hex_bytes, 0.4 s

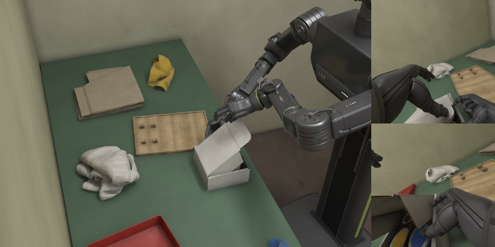R 111 1294 1347, 4 32 -94, -100 8 -2, 36, tips 12 5 105, 13 71 105, 5 37 62, -8 34 56, -18 33 50. L 138 1156 1323, -38 89 24, 89 29 34, 71, tips 13 2 105, 20 -81 106, 5 -81 105, -8 -34 55, -18 -33 50. Base. Camera 1371, 0 67 74, 100 0 0

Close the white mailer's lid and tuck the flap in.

80080080080080080083A8008008007FC81A8058008008008008008008008008007B08A589D8008008001A07F980F802800800800800800800800800800800800800800800800
